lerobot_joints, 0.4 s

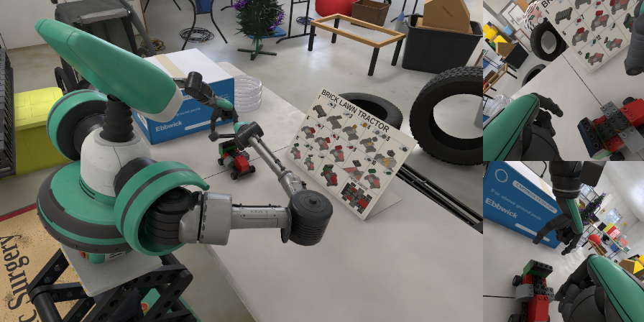R joints 93 38 -85 115 55 -43 33, 520 69 895, 19 25 -95, 55 78 31, 0, tips 21 44 80, 18 48 125, 7 44 74, -10 40 66, -22 39 60. L joints 93 66 -79 118 60 -66 47, 562 210 884, 0 0 -100, -99 15 0, 53, tips 15 0 124, 15 -94 125, 6 -43 74, -10 -41 64, -21 -39 59. Torso joints 172. Base. Camera -144 -707 1629, 52 60 -62, 76 -65 1
{"right_j1.pos": 92.5, "right_j2.pos": 38.4, "right_j3.pos": -84.6, "right_j4.pos": 115.2, "right_j5.pos": 54.5, "right_j6.pos": -42.8, "right_j7.pos": 33.1, "right_grip.pos": 0, "right_thumb_x.pos": 20.7, "right_thumb_y.pos": 44.2, "right_thumb_z.pos": 80.1, "right_index_x.pos": 17.6, "right_index_y.pos": 47.8, "right_index_z.pos": 124.6, "right_middle_x.pos": 6.6, "right_middle_y.pos": 44.0, "right_middle_z.pos": 74.4, "right_ring_x.pos": -10.3, "right_ring_y.pos": 39.9, "right_ring_z.pos": 66.3, "right_little_x.pos": -22.2, "right_little_y.pos": 38.9, "right_little_z.pos": 60.0, "left_j1.pos": 92.9, "left_j2.pos": 66.0, "left_j3.pos": -79.0, "left_j4.pos": 117.5, "left_j5.pos": 60.4, "left_j6.pos": -66.3, "left_j7.pos": 47.2, "left_grip.pos": 56, "left_thumb_x.pos": 14.8, "left_thumb_y.pos": 0.0, "left_thumb_z.pos": 124.3, "left_index_x.pos": 15.4, "left_index_y.pos": -93.6, "left_index_z.pos": 125.1, "left_middle_x.pos": 6.2, "left_middle_y.pos": -43.3, "left_middle_z.pos": 74.0, "left_ring_x.pos": -10.3, "left_ring_y.pos": -40.7, "left_ring_z.pos": 63.7, "left_little_x.pos": -21.3, "left_little_y.pos": -38.7, "left_little_z.pos": 58.5, "t1.pos": 172.1, "forward.pos": 0.0, "left.pos": 0.0, "turn_left.pos": 0.0}

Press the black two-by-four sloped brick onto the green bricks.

{"right_j1.pos": 93.3, "right_j2.pos": 45.5, "right_j3.pos": -83.7, "right_j4.pos": 124.3, "right_j5.pos": 55.3, "right_j6.pos": -44.6, "right_j7.pos": 34.8, "right_grip.pos": 0, "right_thumb_x.pos": 20.7, "right_thumb_y.pos": 44.3, "right_thumb_z.pos": 79.9, "right_index_x.pos": 17.2, "right_index_y.pos": 48.4, "right_index_z.pos": 124.4, "right_middle_x.pos": 6.6, "right_middle_y.pos": 44.0, "right_middle_z.pos": 74.3, "right_ring_x.pos": -10.4, "right_ring_y.pos": 39.9, "right_ring_z.pos": 66.2, "right_little_x.pos": -22.0, "right_little_y.pos": 38.5, "right_little_z.pos": 60.2, "left_j1.pos": 94.1, "left_j2.pos": 75.1, "left_j3.pos": -76.2, "left_j4.pos": 116.5, "left_j5.pos": 68.9, "left_j6.pos": -64.5, "left_j7.pos": 36.3, "left_grip.pos": 56, "left_thumb_x.pos": 14.8, "left_thumb_y.pos": 0.2, "left_thumb_z.pos": 124.3, "left_index_x.pos": 15.4, "left_index_y.pos": -93.4, "left_index_z.pos": 125.1, "left_middle_x.pos": 6.3, "left_middle_y.pos": -43.2, "left_middle_z.pos": 74.3, "left_ring_x.pos": -10.3, "left_ring_y.pos": -40.7, "left_ring_z.pos": 65.2, "left_little_x.pos": -21.0, "left_little_y.pos": -38.8, "left_little_z.pos": 59.4, "t1.pos": 171.1, "forward.pos": 0.0, "left.pos": 0.0, "turn_left.pos": 0.0}
